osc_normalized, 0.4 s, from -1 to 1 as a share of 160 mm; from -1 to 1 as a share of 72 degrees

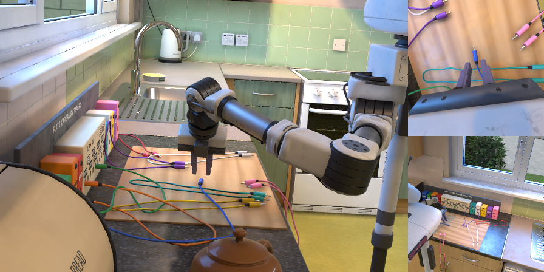R 644 1 54, -4 -46 -89, -100 10 0, 22. Base. Camera 705 1407 456, -4 -97 -22, -100 3 7

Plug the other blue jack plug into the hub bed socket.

[-0.007, -0.104, -0.149, 0.000, 0.000, -0.020, 0.59, 0.000, 0.000, 0.000]
